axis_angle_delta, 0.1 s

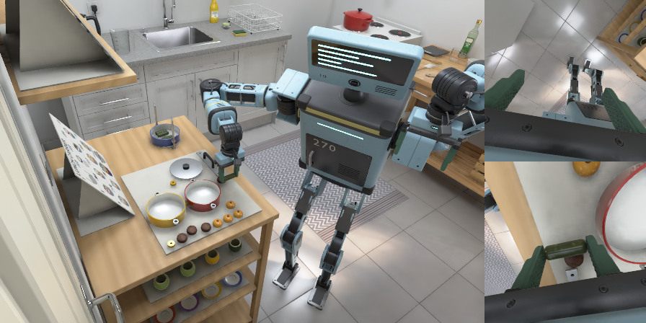R 350 -337 68, 0 0 -100, 92 -40 0, 58. L 341 266 434, 0 0 -100, 0 -100 0, 110. Base. Camera 1240 226 970, -69 -39 -62, -53 84 6

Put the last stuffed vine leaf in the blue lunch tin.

right position: -1.1 -4.2 2.9; rotation: -0.01 0.76 0.65 0.4; gripper: 5.7
left position: 0.0 0.0 0.0
base: 0.0 0.0 0.0
